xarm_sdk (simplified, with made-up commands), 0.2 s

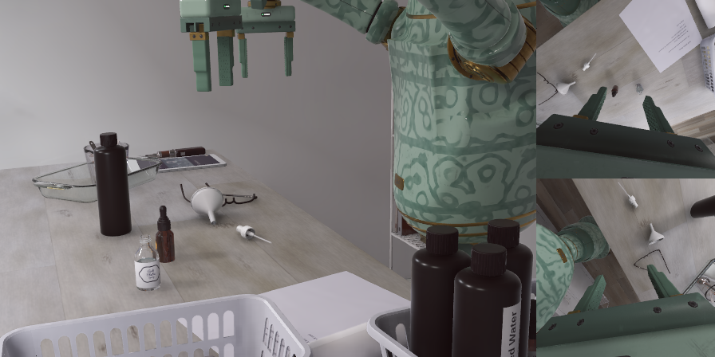R 411 -27 288, 0 0 -100, 100 0 0, 74. L 521 294 305, 0 0 -100, 48 88 0, 64. Camera 559 1379 415, -10 -97 -24, -99 11 -3
right.set_servo_cartesian([410.6, -27.0, 288.2, 180.0, 0.1, 90.0])
right.set_gripper_position(569)
left.set_servo_cartesian([521.4, 294.0, 305.5, 179.8, -0.2, 151.5])
left.set_gripper_position(495)

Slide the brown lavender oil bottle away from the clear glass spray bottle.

right.set_servo_cartesian([410.3, -27.2, 287.8, 180.0, 0.1, 64.0])
left.set_servo_cartesian([549.0, 269.0, 312.9, 179.5, 0.1, 143.5])
left.set_gripper_position(471)
